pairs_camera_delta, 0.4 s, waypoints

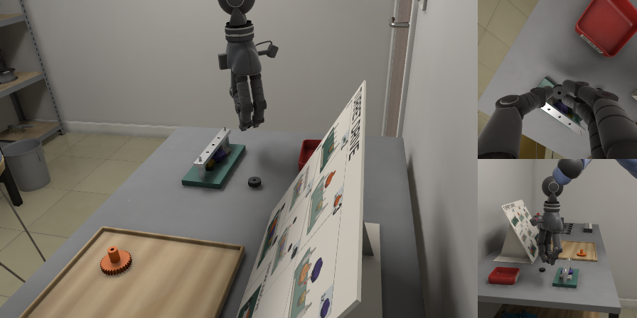R 17 -95 921, 8 88 47, 32 43 -84, 15, tips 0 -19 176, 15 18 177, -15 20 178. Base. Camera 1282, -8 -87 -48

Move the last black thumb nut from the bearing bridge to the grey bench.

position x=+42 y=+33 z=-5 rotation rx=+3.5 ry=+36.8 rz=+19.7 grip=-14 thumb thumb_x=+0 thumb_y=+14 thumb_z=-6 index index_x=+0 index_y=-10 index_z=-4 middle middle_x=+0 middle_y=-12 middle_z=-4 | base forward=-1 left=+0 turn_left=+0.0
